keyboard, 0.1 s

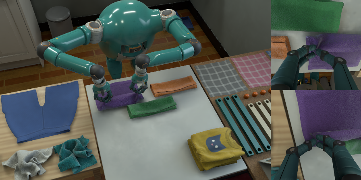R -142 1143 813, 7 100 3, 96 -8 28, 0, tips 0 -7 143, 12 8 146, -12 8 145. L 40 1142 877, -7 100 -1, -96 -7 -27, 0, tips 0 8 143, 12 -7 146, -12 -8 145. Base. Camera 1993, 2 79 61, 100 -2 0

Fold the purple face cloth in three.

R> a3 f5 w3 L> a3 f5 w5
